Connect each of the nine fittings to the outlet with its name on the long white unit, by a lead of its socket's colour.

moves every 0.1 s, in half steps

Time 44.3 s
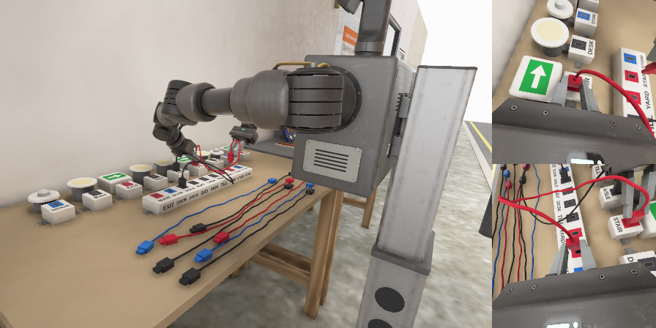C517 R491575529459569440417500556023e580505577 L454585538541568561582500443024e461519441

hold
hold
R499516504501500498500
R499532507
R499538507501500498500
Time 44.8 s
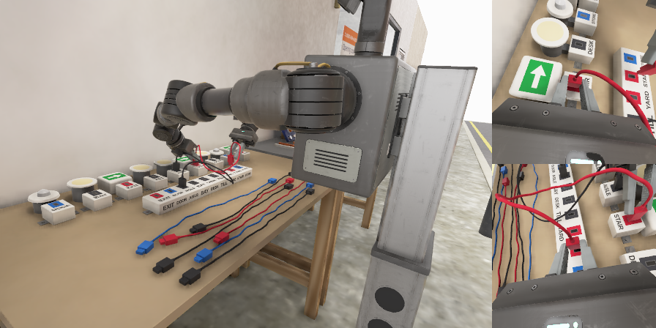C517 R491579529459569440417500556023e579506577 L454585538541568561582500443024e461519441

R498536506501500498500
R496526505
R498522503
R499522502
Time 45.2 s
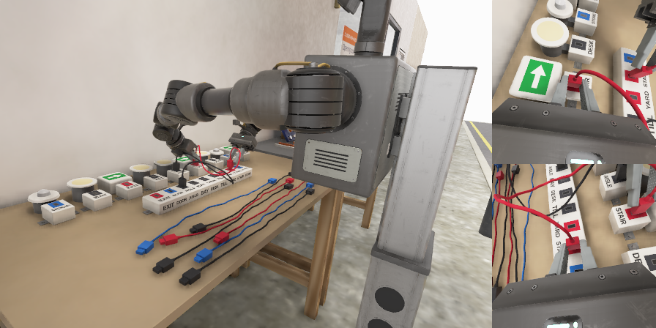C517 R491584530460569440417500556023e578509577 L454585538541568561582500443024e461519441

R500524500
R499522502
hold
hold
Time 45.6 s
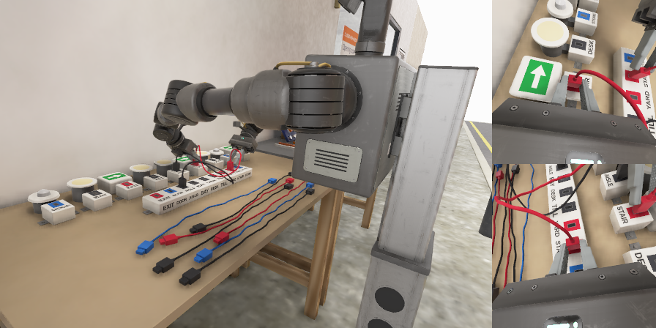C517 R491585530459569440417500556023e578511577 L454585538541568561582501443024e461519441

hold
R499524502 L500526500494500501500
R499532502504500495500 L500534500
R499534502 L500536500
hold
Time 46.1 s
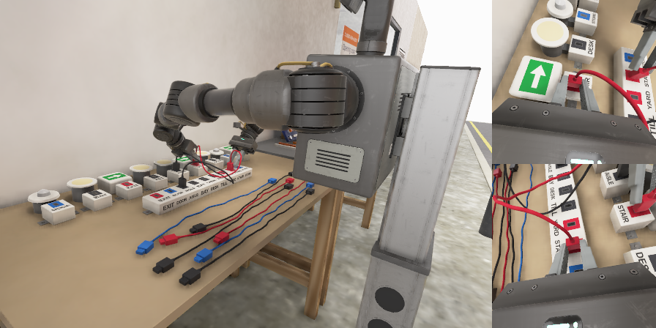C517 R491586530459569441417499556023e577511576 L454586538541568561582502443024e461520442

hold
hold
hold
hold
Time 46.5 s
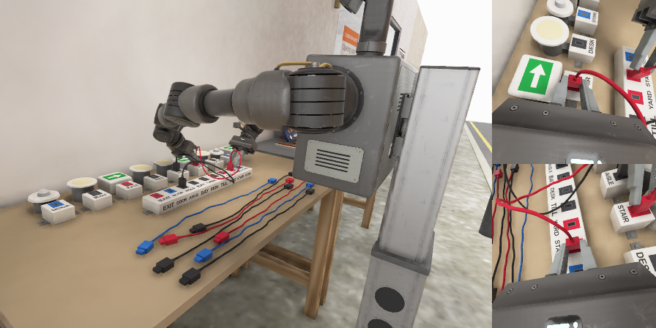C517 R491586530459569440417499556023e578512577 L454587538541568561582501443024e462521442

hold
hold
R499514502 L500514500494500501500
R498502503501500496500 L500502500
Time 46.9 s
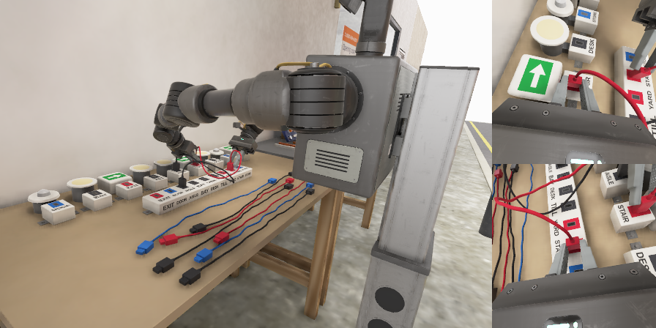C517 R491586530459569440417499556023e578512577 L454587538541568561582501443024e461521442

R498500503 L498498499
L498498499497500500500
R499500502
R499500502503502500500
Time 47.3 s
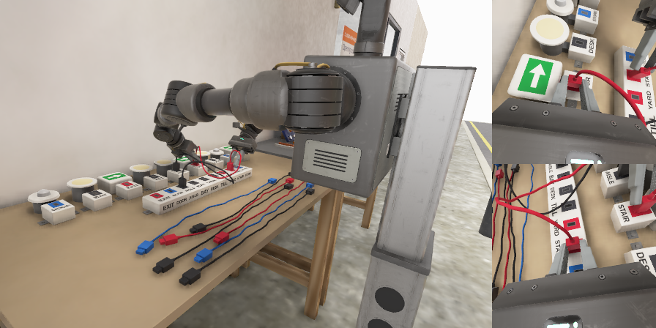C517 R491586530460569440417501556023e578511577 L454587538541569560582500443024e461520441

hold
hold
R499500502501500498511 L498498499500500500511
hold
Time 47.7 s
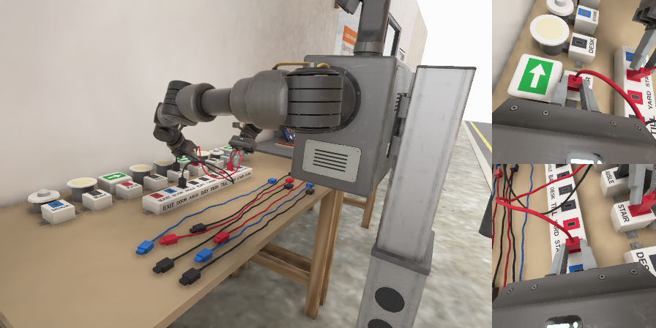C517 R491586530460570440417501556031e578511577 L453586538541569560582501443028e461519441

hold
hold
R502498501 L501498498
R507480508e509482502 L496482492
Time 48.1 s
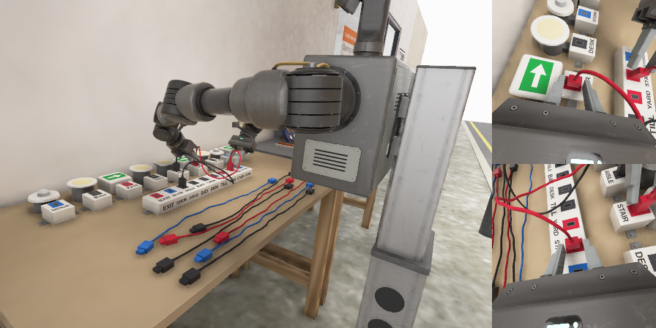C517 R491586530460570441417501556034e577511576 L453586538541569560582500443035e461519441

R510460516e516468505 L491462483
R518434519505500497500 L488436473495500503500
R523420516512500492500 L492418471487500507500e479416478
R525408507524500486500 L502406471478500515500e496390492
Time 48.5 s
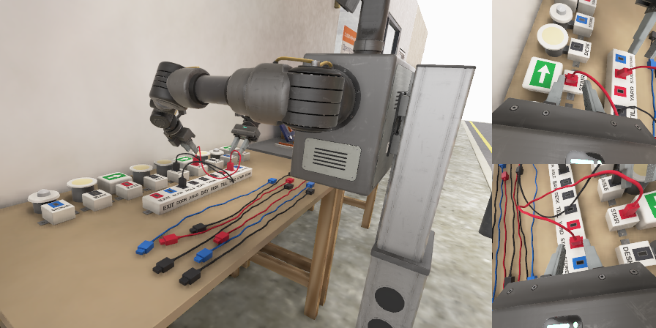C517 R495573533463574444417501556034e581502577 L451573533538573556583500444035e456509436

R526410500531500481500 L511408470468500521500e520378511
R528422494534500476500 L513420454464500523500e525382507
R530440491536500475500 L509438431463498521500e521396493
R532464489534500476500 L502464402464496520500
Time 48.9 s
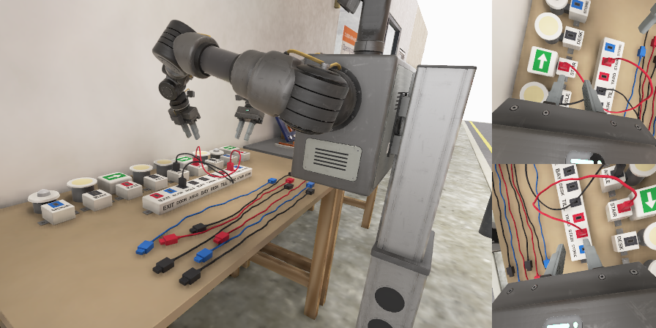C517 R500558533475589463417500556034e578483573 L454558523526589538583499445035e459486436

R533486488533500478500 L495486381465494518500
R534500489530500478500 L495500368465494515500
R533504491529500480500 L495506368466494514500
R533506493529500480500e454456461 L495508368469494513500
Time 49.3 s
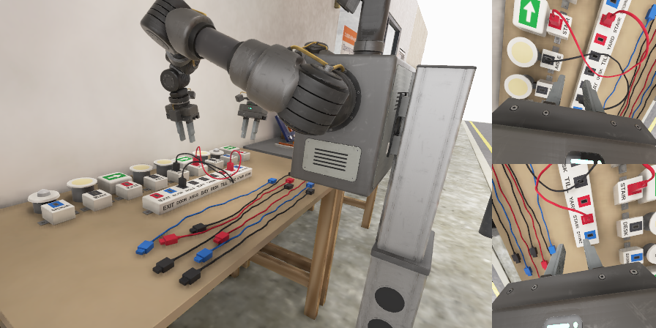C517 R507558530488598482418500557034e571474567 L452558498514598517586497449035e457474426

R535504492529498480500 L496506367468494515500e493454451
R533502491529498480500 L495504365468492515500e498456458
R532502489528500481500 L496504367466492514500e501462463
R533504491528500481500 L495506368467494512500e500470464
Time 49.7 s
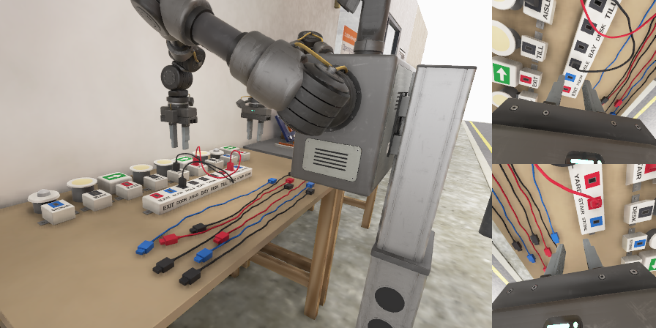C517 R514559528501600501417500556034e561466559 L451559472503600497589496454035e455465417

R535504492529500480500 L496506367466494514500e502472466
R533504491529500480500 L495506368468494515500e501476470
R533504491531500481500e440474434 L496508367468492515500e500482474
R532512492531500481500e437474425 L498514368466492514500e497490482
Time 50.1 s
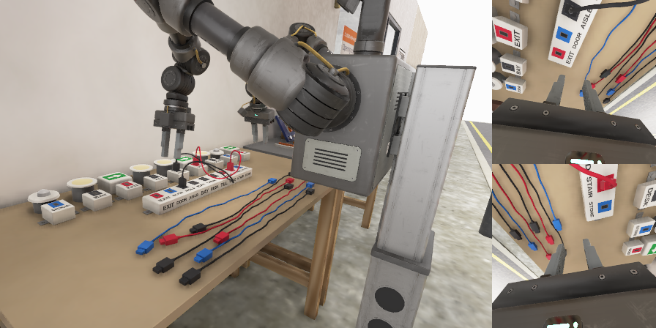C517 R520560527514597521417500556034e551461548 L450560446494597476591496460035e455460410

R532522492529500480500e433488421 L497524369466492514500e495502491
R532534492529500480500e425506417 L497538372465492515500
R532546492529500480500e420520414 L496550379465492515500
R529556492529500480500e416542416 L497558388466492514500
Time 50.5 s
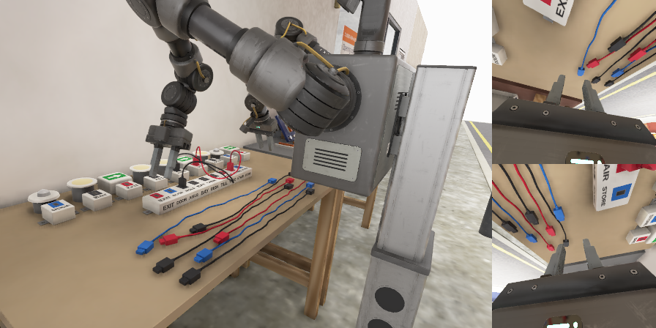C517 R526566525526589538417500556034e536461532 L449566424487589457594497465035e454462409

R528566494529500480500e417568421 L496566392466494514500
R525572494529500480500 L497572395468494515500
R523572493528500481500 L498572403469494513500
R518558494522500485500 L500560423476494511500
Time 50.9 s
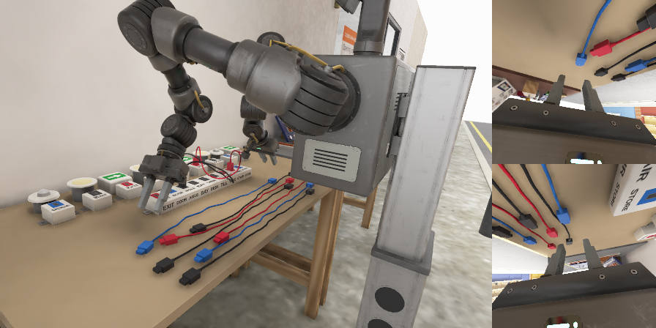C517 R531579524537576554418501557034e521477517 L449579403481576438595499470035e449477415

R515544494516498490500 L501544442481496508500
R510524497509498495500 L502524468491498505500
R506510499
L501500498499500502500
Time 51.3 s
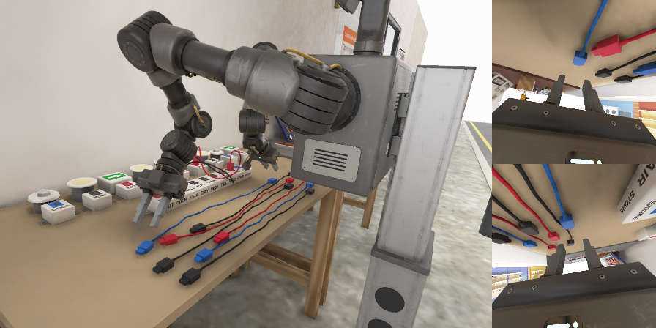C517 R533585523541569560417501556034e516486511 L449585396479570431596500472035e447485417

hold
hold
R502516497500502500500 L503516500
R507534495 L504534498500498500500
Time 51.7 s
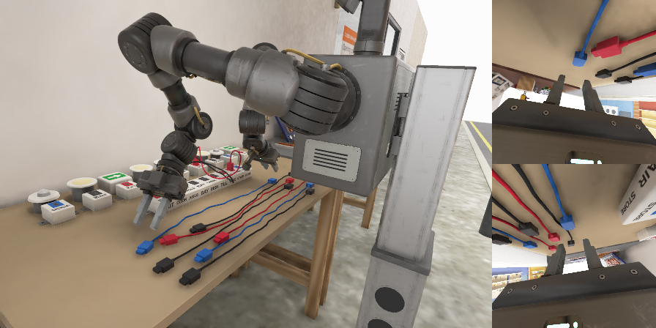C517 R533587523541569559418501557034e516486512 L449587395479569431596500472035e447486417

R508548496499502502500 L505548497
R504548498 L504548498
R501542498 L503544500
R501536498 L502536501e493538499
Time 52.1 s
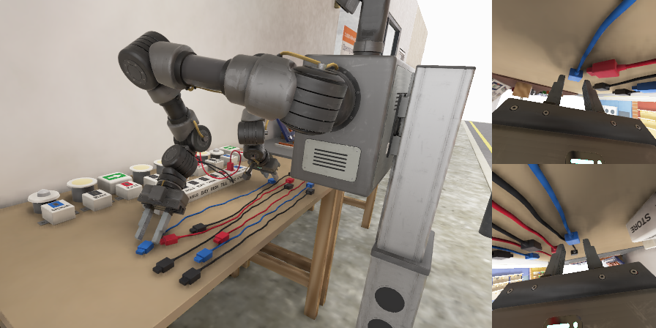C517 R534595523541570559418500557034e514495512 L449595395480569430596500473035e446495419

R500522500 L500520500
R500508500 L500508500
hold
R500500500502500501466 L503500500500500500466
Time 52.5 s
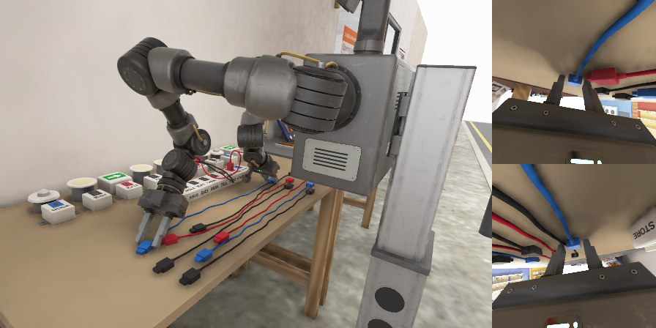C517 R534598522541570559418500557034e514497511 L449598395480569431596500472035e446498419

hold
R500500500500500500500
hold
hold
hold
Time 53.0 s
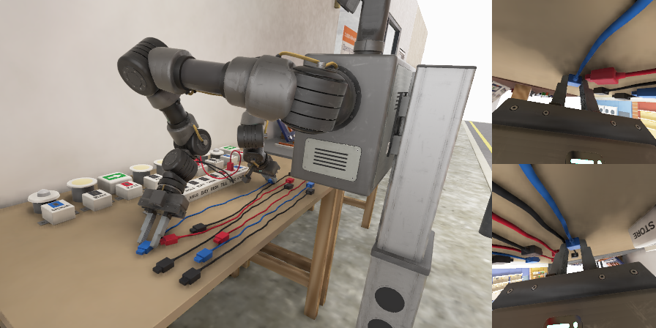C517 R534598522541569559418500557023e514498511 L450598395480569431596500472024e446498419

R498478499 L502478504
R496454499498500503500e509448505 L504454514504500498500
R488432511489500507500e526412531 L511430537512502494500
R481422523482500513500 L523420561520504491500
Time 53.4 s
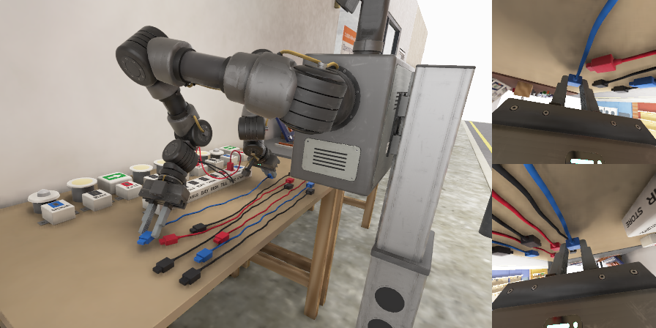C517 R533591523539572557418500557023e516489513 L450591398481572433596500472024e446490417

R474418536475500516500 L529416582527504488500
R473420540472500519500 L530418591530504485500
R472422542469502519500 L529422592531506484500e522412466
R470422540471500520500 L528424594532506485500e522418466
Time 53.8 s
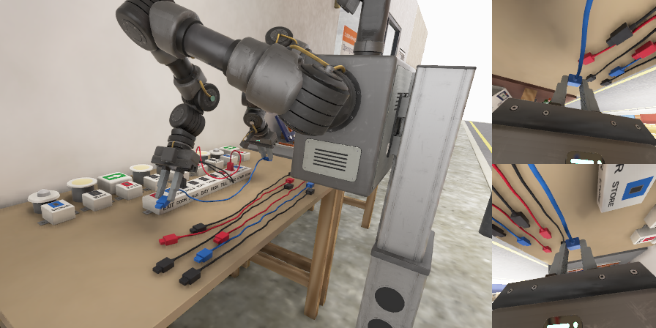C517 R527575530530585543418500557023e531468530 L456575415486585449595497468024e450472411

R468426541471500520500 L531426596532506485500e522430469
R466432542471500520500 L534432599534506483500e519446469
R464442545470500522500 L536442605534506483500
R463450547468500521500e597498580 L536450613534506483500
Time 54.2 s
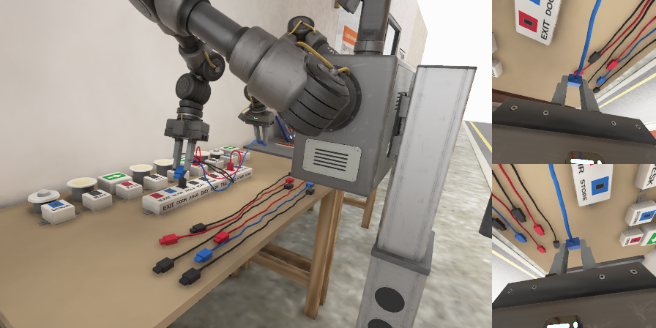C517 R521561539517595524418500557023e551457545 L463561434494595470593495463024e454460406

R460462550468500521500e586518579 L536462618534506483500
R459474554470500522500 L538472622535506485500
R458486553471500520500e559538560 L541486625535504485500
R457494550471500520500e549548554 L541494622534504483500
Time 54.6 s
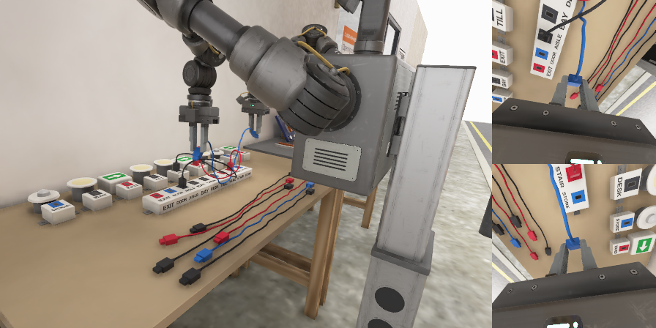C517 R513555549503600504418500557023e567461559 L470555458503600492591494458024e455460408

R459498552471500520500 L540498624534506483500
R458500553471500520500 L541500625532506485500
R458498553471500520500 L543500626534506486500e497534539
R458498553471500520500 L541500625534506486500e499536540
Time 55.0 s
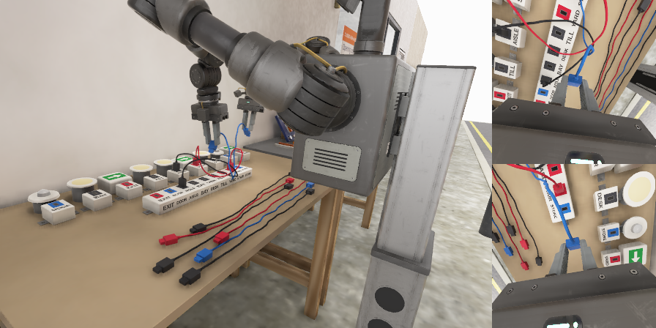C517 R504554559490598483418501557023e573470567 L479554483514598513588494453024e454466415

R458498553473500522500 L540500624535504485500e499542540
R457498550473500522500 L541500622534504483500e500548541
R457496550471500520500 L540498624534506483500e504550544
R458496553471500520500 L541498625532506485500
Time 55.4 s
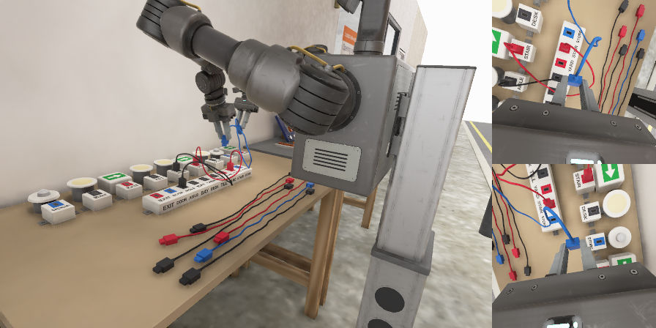C517 R496554570476590465417500557023e572477569 L487554507525591534586495449024e455474424

R458496553471500520500 L540498624534504486500
R459500552471502520500 L541502622534504486500
R461518548472502519500 L537520611531504487500
R465544541478500515500 L531546596527504488500e516582551
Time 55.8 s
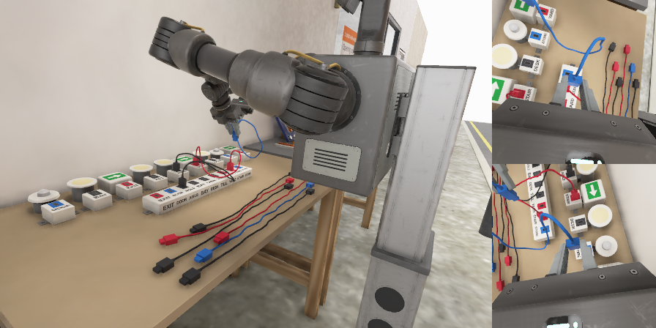C517 R488554580464578448418500557023e563488569 L495554531535579551583499445024e458486434

R476578527487500510500 L520582562517502491500e510582536
R487600513493500505500 L509606530
R498596503 L502600507503500500500
R500570500 L503574500
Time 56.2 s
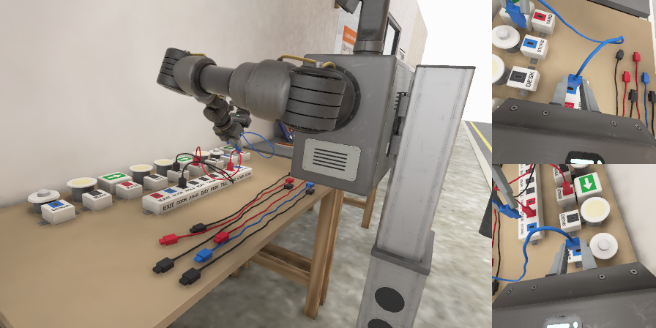C517 R485572584462572443417501556023e556504567 L497571540539573556583500444024e459501440

R501536498 L501542496
hold
hold
hold
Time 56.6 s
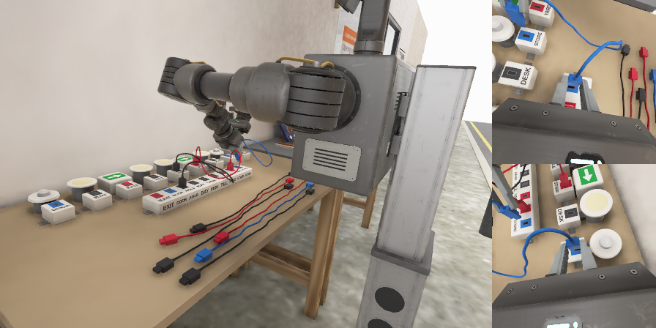C517 R485576584461572443418500557023e555507567 L498577539538573556583500444024e460505441

R500500500
L500500500
R498512499 L501510498501500498500
R497526498500500503500 L501524498
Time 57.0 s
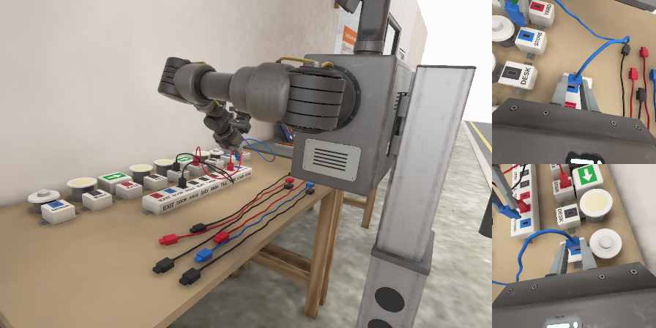C517 R485577584461572443418500557023e555508567 L498577539538573557583500444024e460506441

R497534498 L501534498
R497532500 L501532498
R497524500 L501526498
R500518500 L501520498
